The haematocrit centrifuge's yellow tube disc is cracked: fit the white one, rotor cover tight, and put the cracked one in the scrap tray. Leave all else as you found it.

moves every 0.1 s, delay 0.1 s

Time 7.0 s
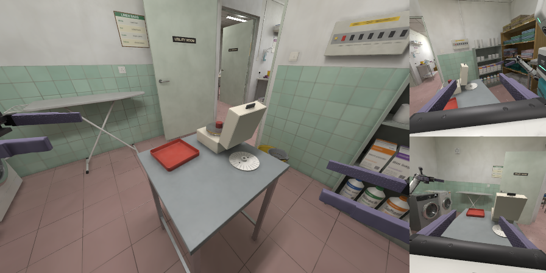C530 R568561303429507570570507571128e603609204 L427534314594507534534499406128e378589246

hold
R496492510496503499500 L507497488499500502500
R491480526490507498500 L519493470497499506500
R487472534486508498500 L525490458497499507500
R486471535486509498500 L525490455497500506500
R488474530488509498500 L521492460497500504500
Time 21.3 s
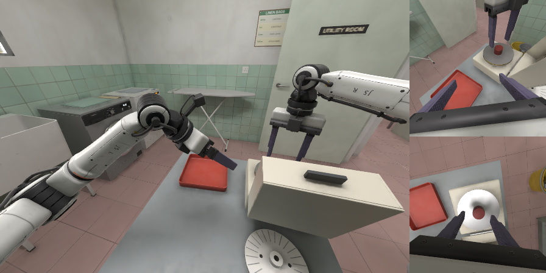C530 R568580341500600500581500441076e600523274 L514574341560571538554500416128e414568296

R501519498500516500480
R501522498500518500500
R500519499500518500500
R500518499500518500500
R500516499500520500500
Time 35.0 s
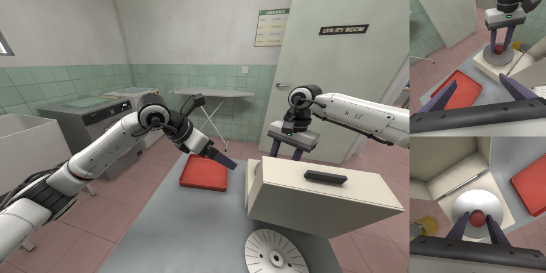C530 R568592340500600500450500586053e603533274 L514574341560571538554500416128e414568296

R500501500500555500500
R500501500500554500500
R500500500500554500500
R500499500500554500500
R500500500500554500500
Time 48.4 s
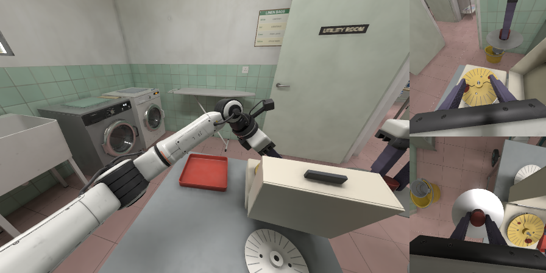C530 R619576310500600500403500526043e630534240 L565578340573568508511500401072e456561300

L508514501
L514526502
R500499500500501500500 L513528502
L509523501
L505518501
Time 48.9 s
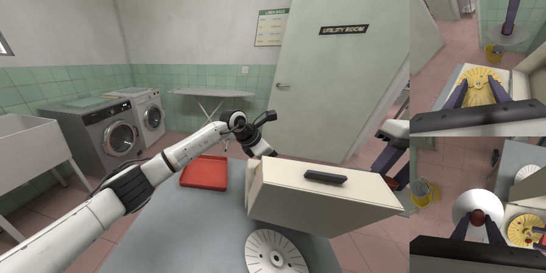C530 R619576310500600500403500526043e630534240 L570587340573568508511500401051e459564298

L503514501e503510496
L501509500
hold
hold
L500500500500499500460
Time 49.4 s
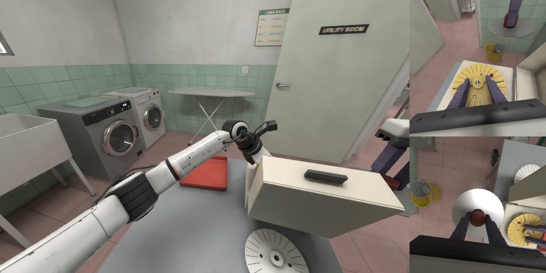C530 R619576310500600500404500526043e630534240 L571593341573568508511500401048e461568297

L500500500500500500460
L500500500500500500460
hold
hold
hold
hold
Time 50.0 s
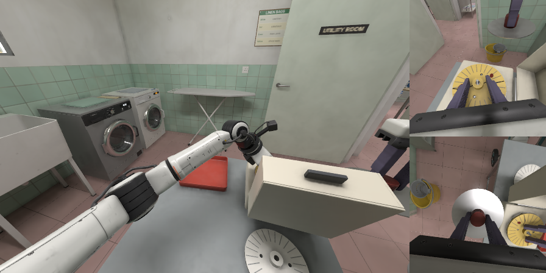C530 R619576310500600500404500526043e630534240 L571593341573568508512500401048e461568297

L500500500500500500465
hold
hold
L500496500
L500488500
L500478500
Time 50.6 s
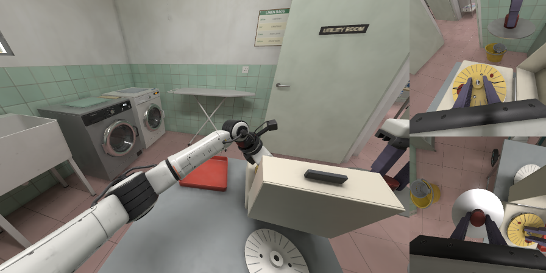C530 R619576310500600500404500526043e630534240 L571592341573568508512500401031e461568297

L499471500
L490470506500497500500
L473473516500492500500
L460482525500487499500
L453493527500485500500
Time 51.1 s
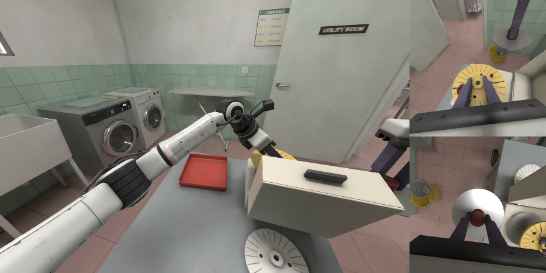C530 R619576310500600500404500526043e630534240 L563578346572568515520500402031e457561300

L451503526500485500500
L452512525500485500500e464516498
L452518523500484500500
L453522521499484500500
L454525520500486500500
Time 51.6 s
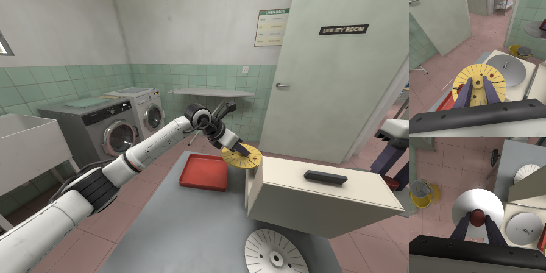C530 R619576310500600500404500526043e630534240 L537583360564568536549500413031e437567300

L455528519500487500500
L457530518500487500500
L458532517499487501500
L461531515499489501500
L465528513500491500500
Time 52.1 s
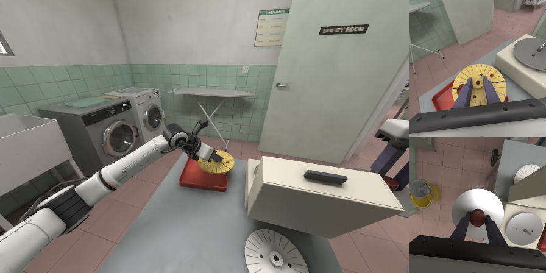C530 R619576310500600500404500526043e630534240 L513600370553568550569500427031e421576295

L474520510501493500500
L485512506500496500500
L493505502500498500500
hold
hold
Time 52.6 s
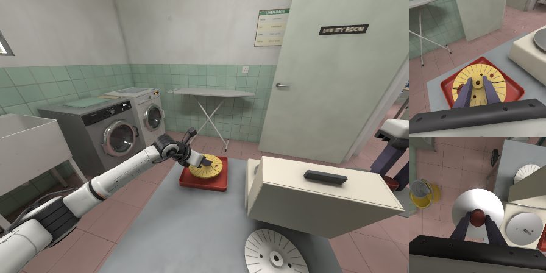C530 R619576310500600500404500526043e630534240 L503608374549568555575500434031e414581290

hold
hold
L501512502
L501524504
L500524503
L500515501
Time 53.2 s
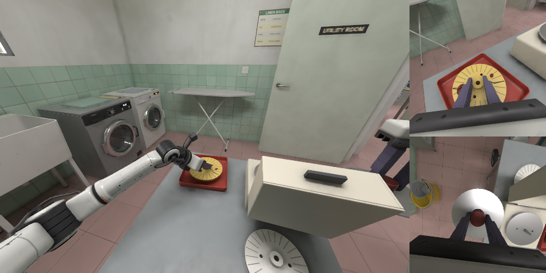C530 R619576310500600500404500526043e630534240 L503614375549568555575500434031e415583289

L500509500
L500507500500500500515
L500505500
hold
hold
hold
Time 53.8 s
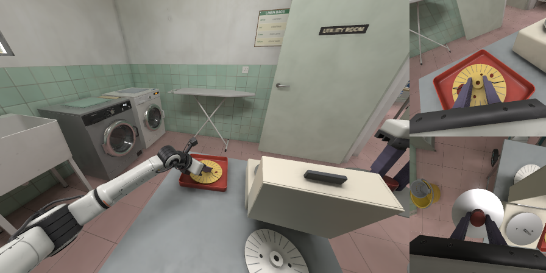C530 R619576310500600500404500526043e630534240 L504619375549568555575500434031e415585288

hold
hold
hold
L499498499500500500518
L500480495500501500500
L501462489500502500500
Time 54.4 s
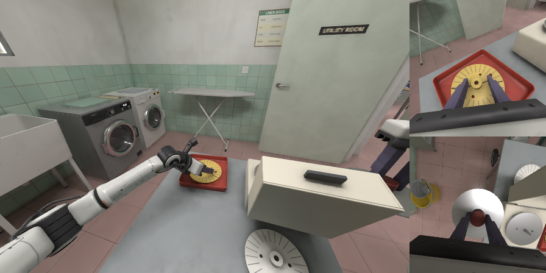C530 R619576310500600500404500526043e630534240 L503619375549568555575500434064e415585288

L503466473500505500500
L506483456500507500500
L506495449500508500500
L506501447500509500500
L507505447499510500500
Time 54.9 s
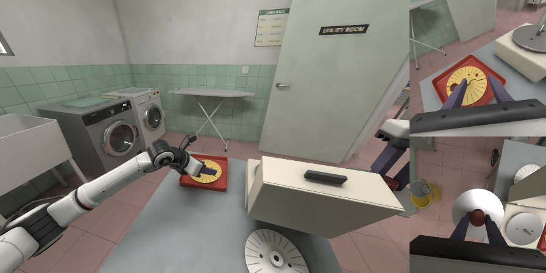C530 R619576310500600500404500526043e630534240 L505606357554568551568500427064e408583286

L508507447499510499500
L509509447500509499500
L510510447500509500500
L512510448500509500500
L514511449499509499500
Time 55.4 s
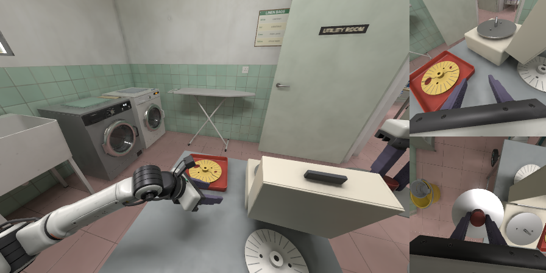C530 R619576310500600500404500526043e630534240 L509609328562567541555500416064e400587278

L517511450499510499500
L520509451500511499500
L523507452500511500500
L527505454500512500500
L533500459500511499500
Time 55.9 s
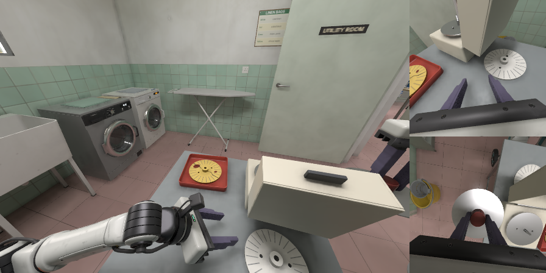C530 R619576310500600500404500526043e630534240 L519614301569566529538500408064e402594274

L537494466500510498500
L535490478500508498500
L529489489500505499500
L519491495
L510494498500501499500e510497507
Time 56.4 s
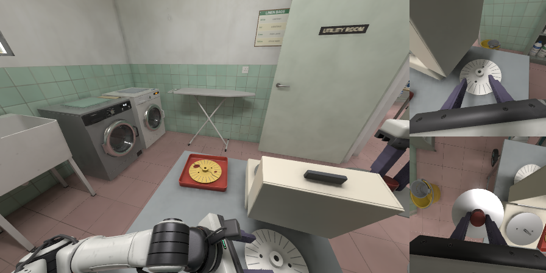C530 R619576310500600500404500526043e630534240 L537611285574565517523500403064e419599278

L504498499
hold
L500500500
hold
L502501501500500500484
L514506503
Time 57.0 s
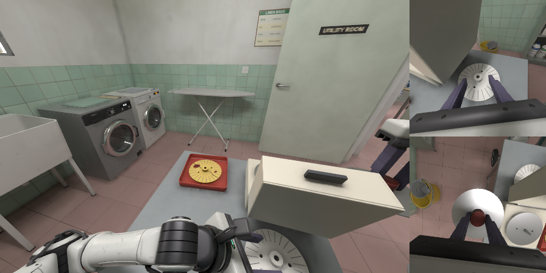C530 R619576310500600500404500526043e630534240 L540610285575564517522500402064e421598280

L525511505
L523513505
L515513503
L508514501
L504513501
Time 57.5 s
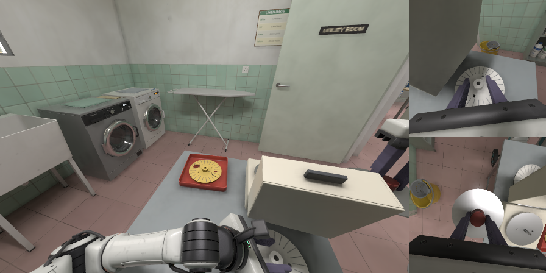C530 R619576310500600500404500526043e630534240 L549615287575564517522500402048e429600280

L501508500
hold
hold
L500500500500500500460
L500500500500500500460
L500500500500500500460
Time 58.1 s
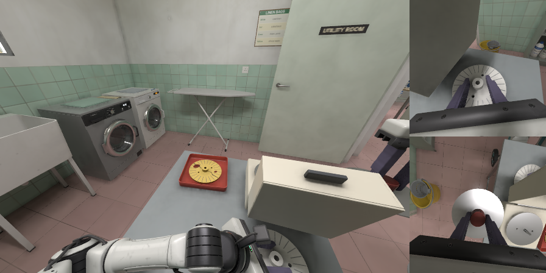C530 R619576310500600500404500526043e630534240 L550619287575564517522500402048e429602278

hold
L500500500500500500460
L500500500500500500490
L498498500500500500490
L492488502500500500490
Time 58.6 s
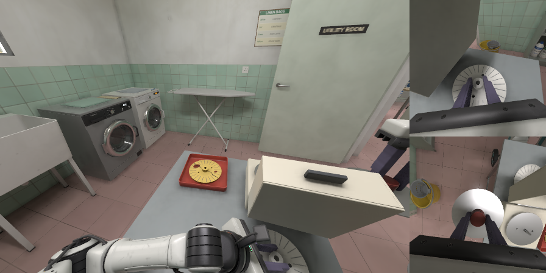C530 R619576310500600500404500526043e630534240 L550619287575564517522499402032e429602278

L482478504
L467482506500501500500
L455492509
L449499510
L449501511
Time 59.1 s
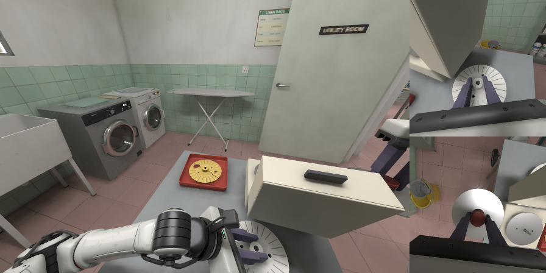C530 R619576310500600500404500526043e630534240 L534612290575564516521500402032e416597279

L451500516
L454498522e452471485
L461493531500499500500
L469487539501498500500
L480483545501498501500
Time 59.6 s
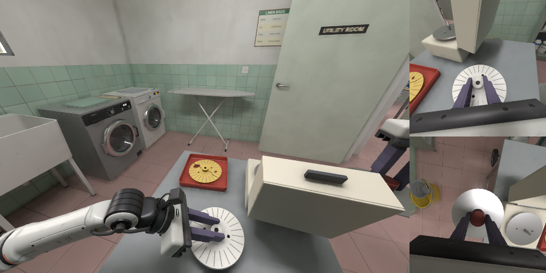C530 R619576310500600500404500526043e630534240 L509611303575564517522499402032e389584271

L490481548500497500500
L500479548500497500500
L507477547
L515476544501498500500
L521476541
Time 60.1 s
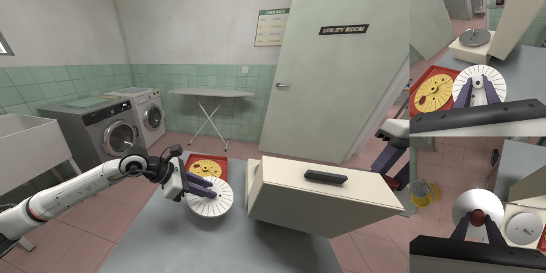C530 R619576310500600500404500526043e630534240 L508599329574564519525500403032e393578280

L528477537
L534478532
L539479526500500500500
L543479522500501500500
L546481516501501500500
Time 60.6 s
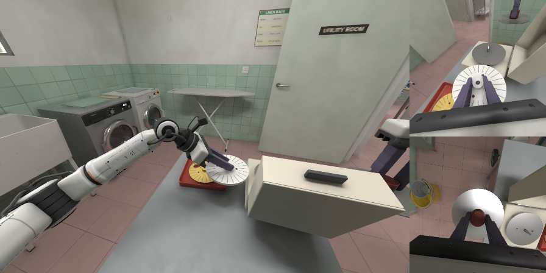C530 R619576310500600500404500526043e630534240 L526587347574564519525499403032e414571295

L549485510501501500500
L551489503
L551492496501501500500
L551496489
L549500485
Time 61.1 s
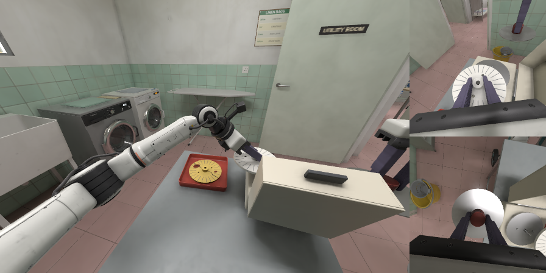C530 R619576310500600500404500526043e630534240 L553580349574565517522500402032e440563301

L541503483
L530503485
L518502489500500499500
L510501494
hold
